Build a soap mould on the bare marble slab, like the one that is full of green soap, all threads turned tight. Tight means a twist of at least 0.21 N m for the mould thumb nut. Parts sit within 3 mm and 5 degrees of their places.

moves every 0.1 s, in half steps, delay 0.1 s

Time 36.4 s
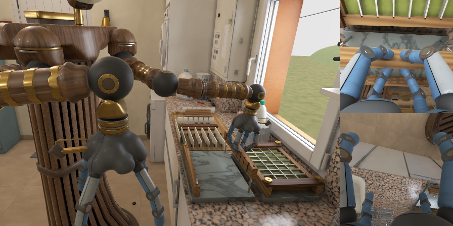C520 R476591355500600500545500589196t500390679i609500679m500609679r391500679e372533355 L593632496489599500579509439030t500524678i524502677m498474678r473497678e498551480

hold
hold
hold
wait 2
L499496504
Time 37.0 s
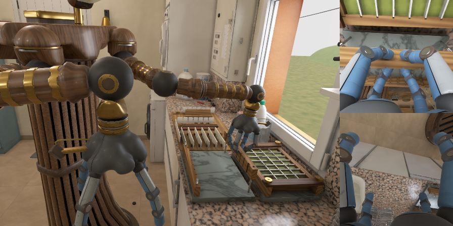C520 R476591355500600500545500589196t500390679i609500679m500609679r391500679e372533355 L593632496489599500579509439030t500524678i524502677m498474678r473497678e498551480

L499494506
hold
Lt500488494m509512494r509510496
L498498502
hold
L498498502
L497500503500498498500
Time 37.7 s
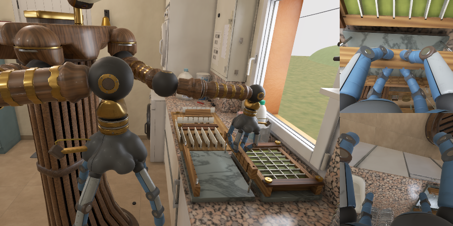C520 R476591355500600500545500589196t500390679i609500679m500609679r391500679e372533355 L593632496489599500579509439030t500524678i524502677m498474678r473497678e498550480

L497502503
L498502502
L499506504
L499510504
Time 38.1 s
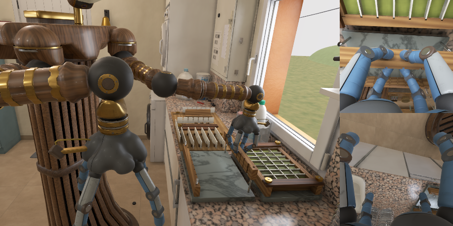C520 R476591355500600500545500589196t500390679i609500679m500609679r391500679e372533355 L593633496490599500579508440030t500524678i524502677m498474678r473497678e498551480

L499510504
L499512504i491491495
L497506503
hold
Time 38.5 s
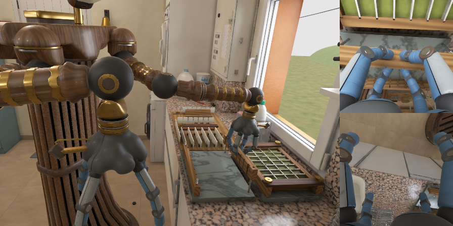C520 R476591355500600500545500589196t500390679i609500679m500609679r391500679e372533355 L593636496490599499579508440030t500524678i524502677m498474678r474497678e498553480

hold
hold
L498508502502500500500
L500522500504500499500e503514503
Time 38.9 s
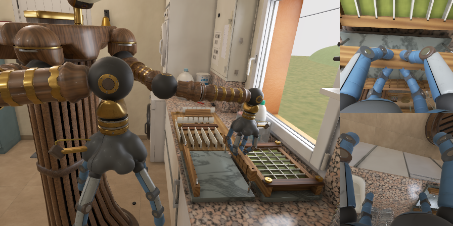C520 R476591355500600500545500589196t500390679i609500679m500609679r391500679e372533355 L593636496490599500579508439030t500524678i524502677m498474678r473497678e498553480

L500528500504500499500i492491496r509511495e505518505
L498524502504500499500e505518505
L499512504
hold
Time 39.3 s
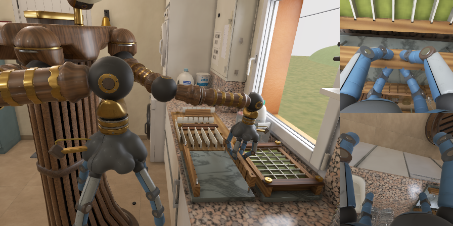C520 R476591355500600500545500589196t500390679i609500679m500609679r391500679e372533355 L593642495490599503579510440030t500524678i524502677m498474678r473497677e497556480

hold
hold
L498514502
L498532502
L499542504
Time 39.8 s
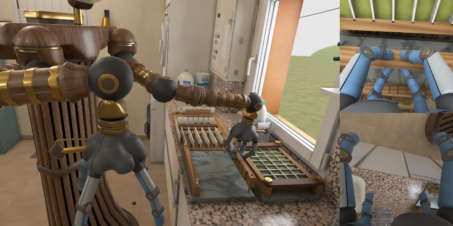C520 R476591355500600500545500589196t500390679i609500679m500609679r391500679e372533355 L593644495490599503579509440030t500524678i524502677m498474678r473497677e497557480

L499540504
L498530502
L499518504
L499506504
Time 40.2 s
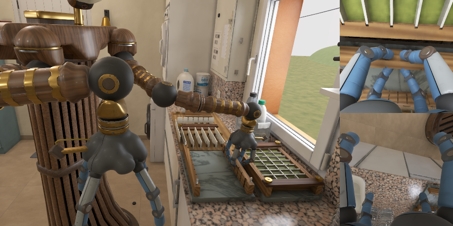C520 R476591355500600500545500589196t500390679i609500679m500609679r391500679e372533355 L593653495490599503579510440030t500524678i524502677m498474678r473497677e498563481

hold
hold
hold
Lt500494497i496496498m504506497r504504498
Lt500501500i499500500m500501500r501500500
